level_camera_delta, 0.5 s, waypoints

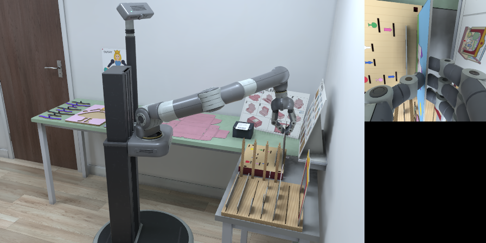R 532 644 1631, 19 98 -6, 92 -20 -32, 0, tips 0 -12 175, 30 9 178, 0 9 177, -30 9 177. Base. Camera 858, 0 35 94, 100 0 0

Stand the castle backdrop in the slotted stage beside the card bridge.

R507511498501500503500t500507497i500497498m500497499r500497499 B500500500
